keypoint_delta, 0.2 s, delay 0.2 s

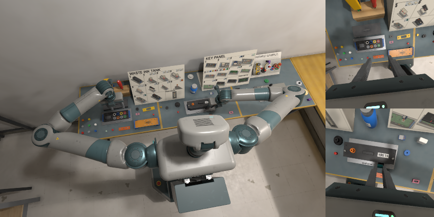R 358 1177 500, -11 98 14, 98 9 17, 19. L -304 1004 418, 0 100 1, 98 0 18, 62. Base. Camera 1265, -1 92 38, 100 1 0

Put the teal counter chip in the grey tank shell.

R500516504519502503482498496 L500500500 B500500500
